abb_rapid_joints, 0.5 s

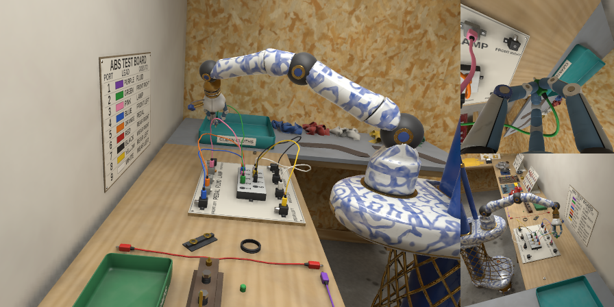R joints 18 58 -12 46 -25 69 78, 613 -383 207, -10 -56 -82, -4 -82 57, 6, tips 0 -7 143, 13 4 146, -12 4 146. Torso joints 597. Base. Camera 534 955 516, 1 -95 -31, -100 -4 8
MoveAbsJ [18.0,58.1,-12.0,46.2,-25.1,69.3,78.1], vmax, fine, tool0;
g_MoveTo 5.9;
Set_thumb [0.0,-6.7,143.4];
Set_index [13.0,4.5,145.8];
Set_middle [-11.6,4.4,145.6];
Set_torso [597.3];
Set_base [0.0,0.0,0.0];

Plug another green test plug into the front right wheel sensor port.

MoveAbsJ [16.2,69.1,-12.7,47.3,-31.0,62.5,84.2], vmax, fine, tool0;
g_MoveTo 13.1;
Set_thumb [1.0,2.2,138.4];
Set_index [-20.0,-5.6,120.8];
Set_middle [19.4,-6.6,122.6];
Set_base [0.0,0.1,0.0];
